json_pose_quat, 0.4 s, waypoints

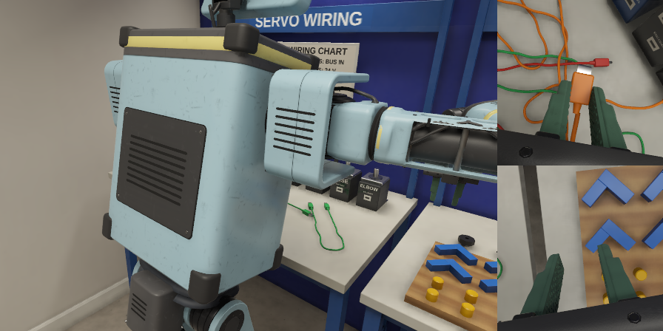R 394 -405 221, 30 5 -95, 14 -99 -1, 36. L 468 396 171, 33 38 -87, 74 -67 -1, 20. Base. Camera -494 -508 566, 73 60 -34, 64 -77 2
{"right": {"position": [0.394, -0.405, 0.221], "rotation": [0.014, -0.986, -0.067, -0.154], "gripper": 0.036}, "left": {"position": [0.468, 0.396, 0.171], "rotation": [0.108, -0.883, -0.391, -0.236], "gripper": 0.020}, "base": [0.000, 0.000, 0.000]}

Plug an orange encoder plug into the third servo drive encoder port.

{"right": {"position": [0.394, -0.405, 0.222], "rotation": [0.014, -0.986, -0.067, -0.155]}, "left": {"position": [0.509, 0.289, 0.134], "rotation": [0.047, -0.947, -0.186, -0.256], "gripper": 0.000}}
